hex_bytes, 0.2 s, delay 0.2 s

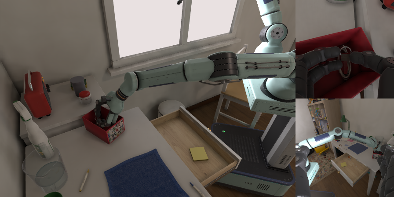R 260 143 1124, -13 21 -97, -97 16 17, 152, tips 0 -92 177, 15 90 178, -15 90 178. L -254 612 652, -68 73 -9, -49 -36 80, 16, tips 0 21 160, 15 -18 160, -15 -16 160. Camera 787, -1 60 80, 100 2 0

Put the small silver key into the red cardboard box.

800800800800800800000800800800800800800800800800800800800800800800FF080082880A8007DB80A8007F4801
